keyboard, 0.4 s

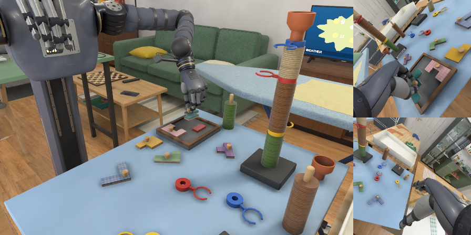R -241 92 518, 0 100 0, 63 0 -77, 96, tips 15 -12 123, 21 106 124, 4 106 125, -13 107 122, -28 104 102. L 52 384 820, 0 100 0, -46 0 89, 5, tips 15 -32 124, 16 -59 125, 7 -44 71, -10 -40 64, -21 -39 58. Base. Camera 462, 0 46 89, 100 -1 0

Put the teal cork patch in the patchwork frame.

L> d6 f20 w8 q1 x3 index -1 -1 1
